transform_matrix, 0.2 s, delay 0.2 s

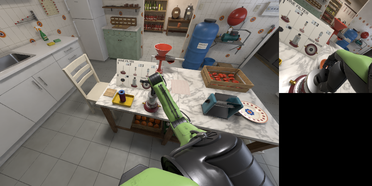R 550 -368 1023, 0 -1 -100, 71 -70 1, 43, tips 13 17 124, 24 75 126, 6 75 124, -10 41 59. Base. Camera 123 -35 1566, 61 -30 -74, -44 -90 0
matrix: 0.703 0.711 0.003 0.550 0.711 -0.703 -0.014 -0.368 -0.007 0.012 -1.000 1.023; gripper: 0.043; thumb: 0.013 0.017 0.124; index: 0.024 0.075 0.126; middle: 0.006 0.075 0.124; ring: -0.010 0.041 0.059
base: 0.000 0.000 0.000

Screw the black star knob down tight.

matrix: 0.000 1.000 0.015 0.548 0.875 0.008 -0.485 -0.367 -0.485 0.013 -0.874 1.023; gripper: 0.046; thumb: 0.014 0.018 0.124; index: 0.024 0.076 0.126; middle: 0.006 0.077 0.125; ring: -0.010 0.040 0.065
